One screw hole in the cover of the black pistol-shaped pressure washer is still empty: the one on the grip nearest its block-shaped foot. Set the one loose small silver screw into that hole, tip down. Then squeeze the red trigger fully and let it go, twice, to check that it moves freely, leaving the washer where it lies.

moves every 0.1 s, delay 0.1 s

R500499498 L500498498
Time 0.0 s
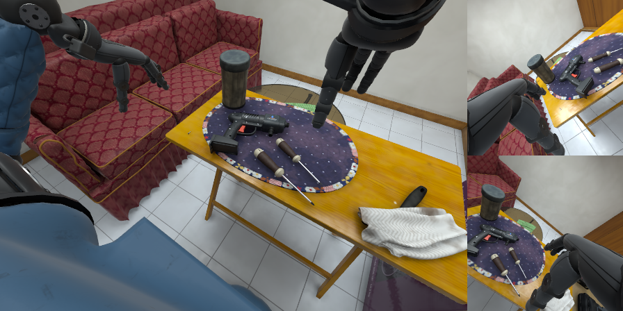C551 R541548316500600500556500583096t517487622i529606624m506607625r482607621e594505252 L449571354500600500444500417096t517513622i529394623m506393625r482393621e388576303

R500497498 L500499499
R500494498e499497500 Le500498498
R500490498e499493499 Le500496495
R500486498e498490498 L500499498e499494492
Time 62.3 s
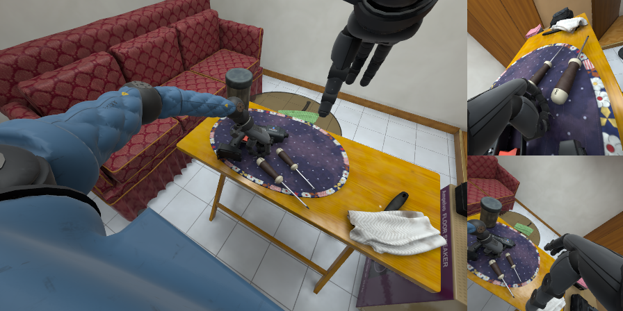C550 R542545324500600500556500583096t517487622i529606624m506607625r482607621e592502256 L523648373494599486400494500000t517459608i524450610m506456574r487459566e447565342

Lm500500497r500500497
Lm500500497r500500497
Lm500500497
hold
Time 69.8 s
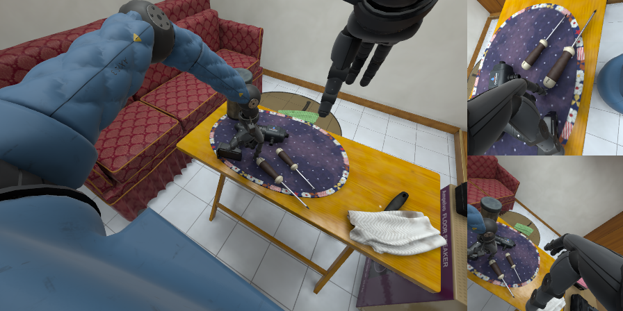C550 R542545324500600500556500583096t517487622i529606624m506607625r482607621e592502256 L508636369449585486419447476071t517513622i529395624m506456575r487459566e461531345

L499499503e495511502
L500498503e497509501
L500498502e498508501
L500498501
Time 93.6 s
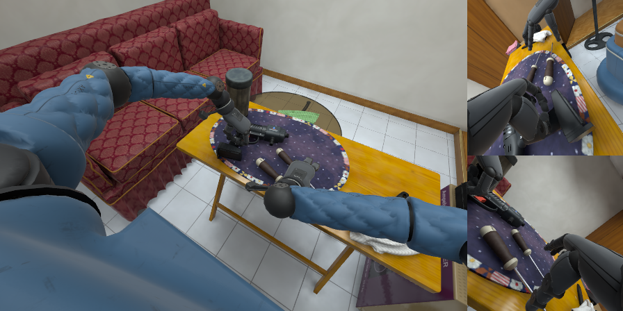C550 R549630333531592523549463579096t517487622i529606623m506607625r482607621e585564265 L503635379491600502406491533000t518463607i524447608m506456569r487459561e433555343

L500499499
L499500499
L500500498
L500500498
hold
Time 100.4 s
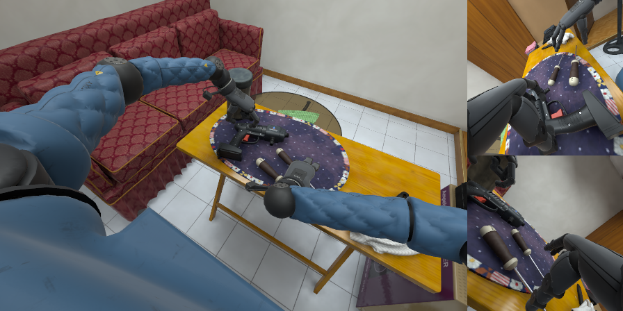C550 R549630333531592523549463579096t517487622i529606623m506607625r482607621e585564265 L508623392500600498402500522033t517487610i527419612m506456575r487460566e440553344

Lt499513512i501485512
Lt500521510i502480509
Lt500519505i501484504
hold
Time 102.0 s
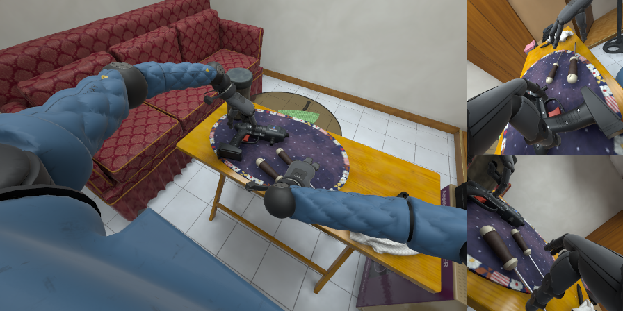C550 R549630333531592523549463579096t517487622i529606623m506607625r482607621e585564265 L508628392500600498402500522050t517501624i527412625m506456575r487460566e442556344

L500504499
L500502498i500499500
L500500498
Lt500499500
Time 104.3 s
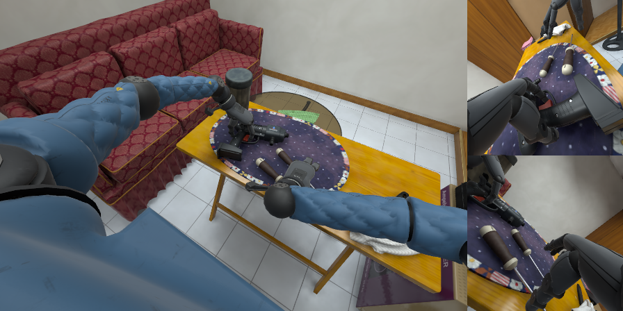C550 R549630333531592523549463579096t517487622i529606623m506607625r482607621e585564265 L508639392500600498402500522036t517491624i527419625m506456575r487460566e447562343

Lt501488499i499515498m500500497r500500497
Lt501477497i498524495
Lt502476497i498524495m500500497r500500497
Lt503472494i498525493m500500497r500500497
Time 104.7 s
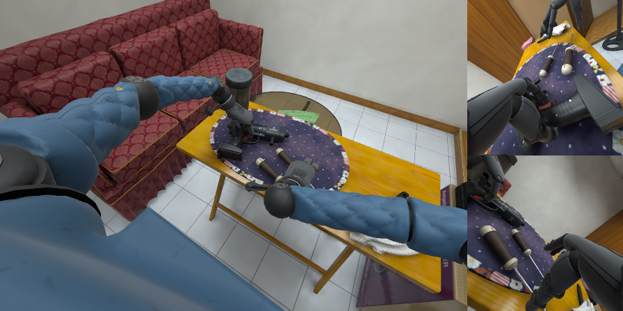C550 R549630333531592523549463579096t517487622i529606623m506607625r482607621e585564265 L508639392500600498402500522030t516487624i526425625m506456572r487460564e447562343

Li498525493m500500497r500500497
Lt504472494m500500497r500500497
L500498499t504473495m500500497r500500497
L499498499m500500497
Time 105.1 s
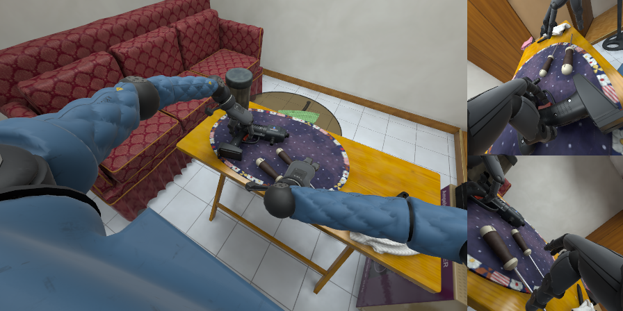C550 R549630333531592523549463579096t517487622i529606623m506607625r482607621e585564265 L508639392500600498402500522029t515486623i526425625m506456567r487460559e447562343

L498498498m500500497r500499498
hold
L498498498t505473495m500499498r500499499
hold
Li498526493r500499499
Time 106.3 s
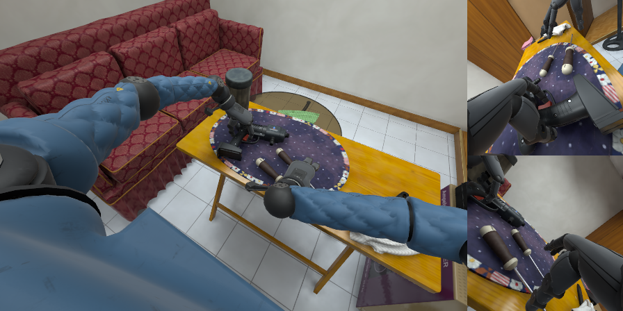C550 R549630333531592523549463579096t517487622i529606623m506607625r482607621e585564265 L508639392500600498402500522036t514489623i527419625m506455564r487458557e447562343

Lt500501500i500501500
Lt501506500i500496500m500501504r500501504
Lt502507500i501494500m500501507r500502506
Lt502505500i501493500m500501507r500502507
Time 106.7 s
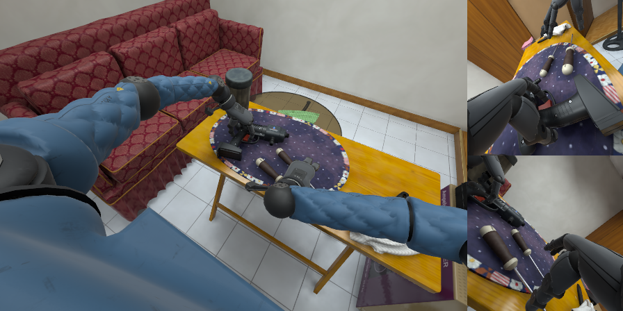C550 R549630333531592523549463579096t517487622i529606623m506607625r482607621e585564265 L508639392500600498402500522040t515493623i527416625m506456566r487459559e447562343

Lt501501500i500497500m500500506r500501505
Lt500499500i500501500m500500504r500500504
Lm500500503
L501497497t500499500i500501500
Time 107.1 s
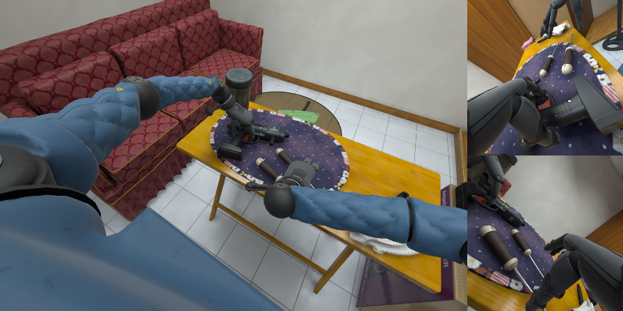C550 R549630333531592523549463579096t517487622i529606623m506607625r482607621e585564265 L508639392500600498402500522044t516495623i527413625m506456574r487460566e447562343

hold
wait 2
Lt500498500i500502500
L499498498t500492500i499508500
Lt500489500i499511500
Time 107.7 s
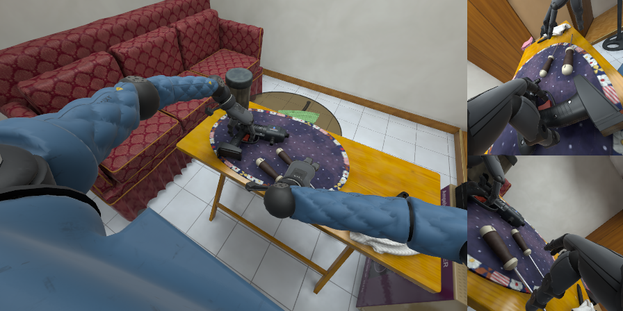C550 R549630333531592523549463579096t517487622i529606623m506607625r482607621e585564265 L508639392500600498402500522042t517494623i527414625m506456575r487460566e447562343

L498498498t500489500i499511500
Lt501500500i500502499
Lt501493500i499509499m500500498r500500498
Lt502483498i499519497m500500497r500500497
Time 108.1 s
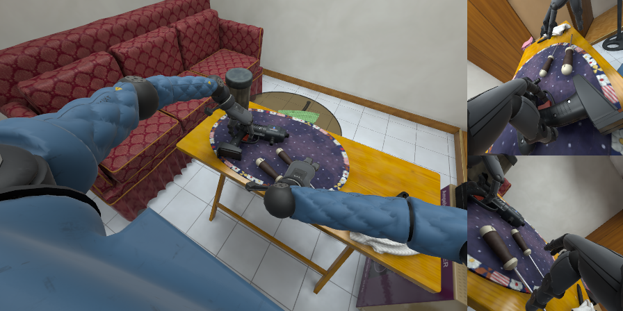C550 R549630333531592523549463579096t517487622i529606623m506607625r482607621e585564265 L507639392500600498402500522035t516489624i527418625m506456575r487460566e446562343

Lt502475496i498526495m500500497r500500497
Lm500500497r500500497
Lt503472494i498525493m500500497r500500497
Li498526493m500500497r500500497
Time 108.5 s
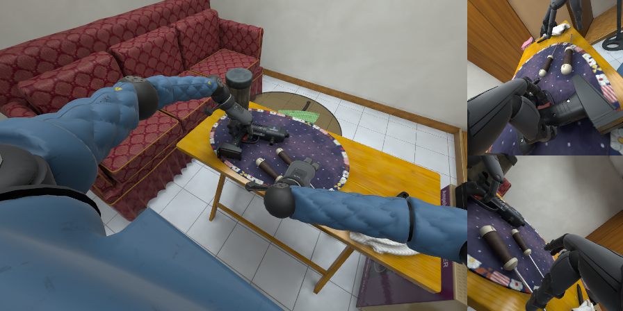C550 R549630333531592523549463579096t517487622i529606623m506607625r482607621e585564265 L507639392500600498402500522029t515485623i526424625m506456570r487460562e446562343

Lm500500497r500500497
Lt503479497i498520496
Lt501493499i499507499m500500501r500500501
L502497498t500501500i500499500
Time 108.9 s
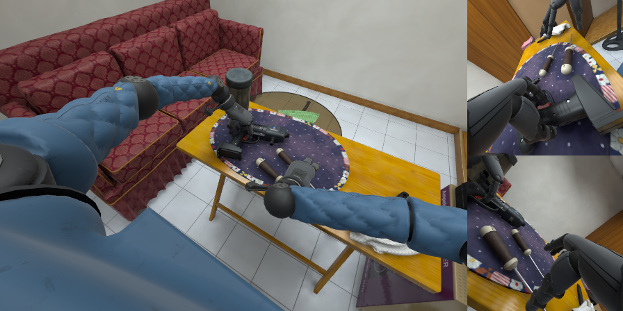C550 R549630333531592523549463579096t517487622i529606623m506607625r482607621e585564265 L507639392500600498402500522029t515485623i526424625m506456567r487460559e446562343

Lt500501500i500499500
L502498498t500501500i500499500
Li500501500
Lt500502500i500497500m500500501r500500501
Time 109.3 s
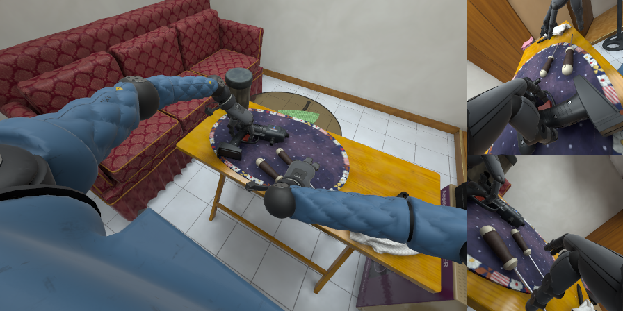C550 R549630333531592523549463579096t517487622i529606623m506607625r482607621e585564265 L508639392500600498402500522037t515491623i527419625m506456569r487460561e447562343

Lt501507500i501492500m500500503r500500503
Lt502508500i501491499m500500504r500500504
Lt501504500i500495500m500500504r500500504
Lt501500500i500499500
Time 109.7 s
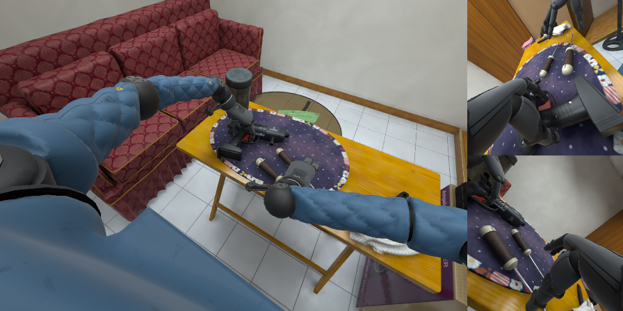C550 R549630333531592523549463579096t517487622i529606623m506607625r482607621e585564265 L508639392500600498402500522047t516497624i527411625m506456573r487460564e447562343

Li500501500
Lt500499500m500500501r500500501
Li500501500
L499498498
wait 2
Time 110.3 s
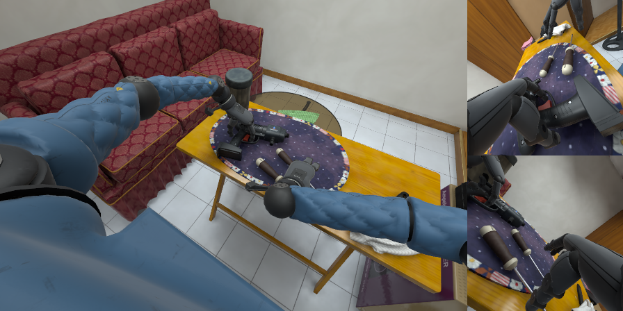C550 R549630333531592523549463579096t517487622i529606623m506607625r482607621e585564265 L508639392500600498402500522046t517496623i527412625m506456575r487460567e447562343

hold
R500487496 L500493497t500502500i500498500
R499475493 L500488497
R499466491e507476504 L500483498
R499462491e506465506 L499481498
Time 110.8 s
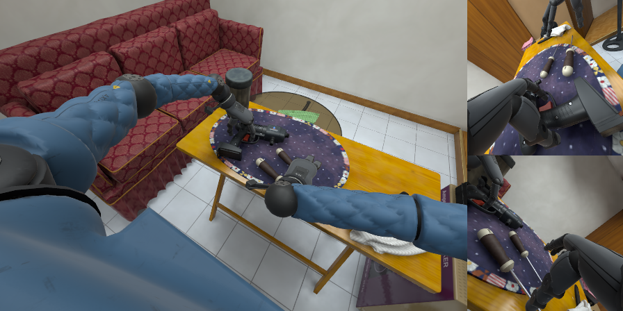C550 R549623331531592523549463579096t517487622i529606623m506607625r482607621e587558265 L508636392500600498402500522048t517498624i527410625m506456575r487460567e444560343

R500459490e505462506 L496477496
R499459490e504461504 L493474494
R499459490e505465501 L489470493
R499459490e503465500 L486466491
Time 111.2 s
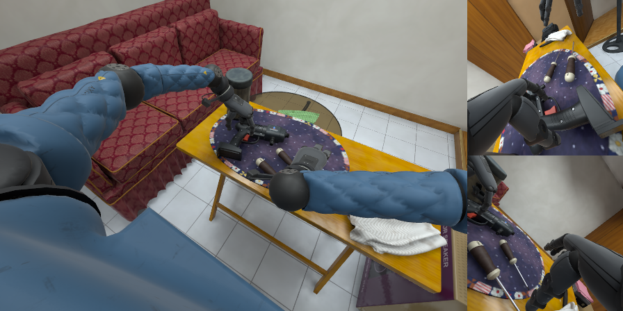C550 R548606328531592524549463579096t517487622i529606623m506607625r482607621e589542267 L506626391500600498402500522048t517498624i527410625m506456575r487460567e436553344

R500465491e502467499 L483465489
R500472493e501475498 L483465489
R500484495 L486470491
L489476493
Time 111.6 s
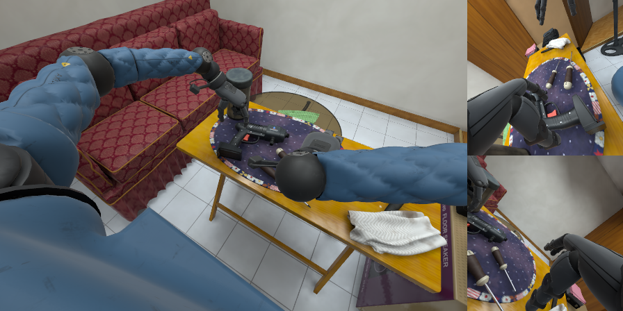C550 R548592325531592524549463579096t517487622i529606623m506607625r482607621e590531266 L499612387500600499402500522048t517498624i527410625m506456575r487460567e424545342

L494486495
R500499499
hold
hold
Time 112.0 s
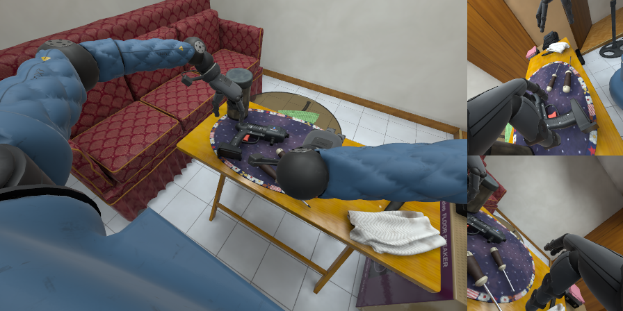C550 R548592325531592523549463579096t517487622i529606623m506607625r482607621e590531267 L496608386500600498402500522048t517498624i527410625m506456575r487460567e422544342

hold
hold
L501499499
hold
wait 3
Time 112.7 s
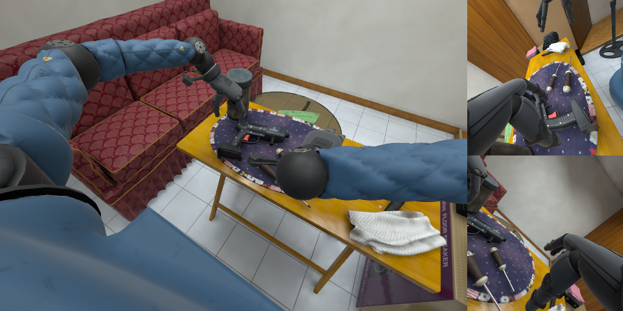C550 R548592324531592523549463579096t517487622i529606623m506607625r482607621e590531267 L497608386500600498402500522048t517498624i527410625m506456575r487460567e422544342

hold
hold
hold
hold
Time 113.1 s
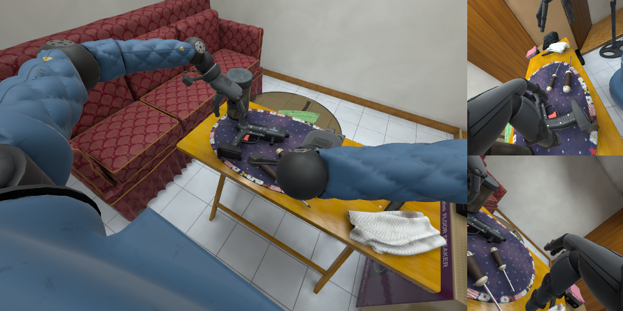C550 R548592325531592523549463579096t517487622i529606623m506607625r482607621e590531267 L497608386500600498402500522048t517498624i527410625m506456575r487460567e422544342

hold
hold
hold
hold
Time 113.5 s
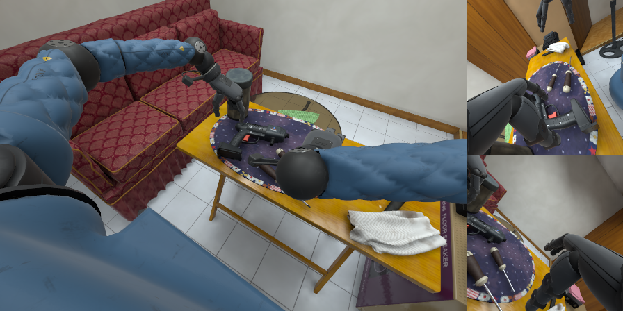C550 R548592324531592523549463579096t517487622i529606623m506607625r482607621e590531267 L497608386500600498402500522048t517498624i527410625m506456575r487460567e422544342

done
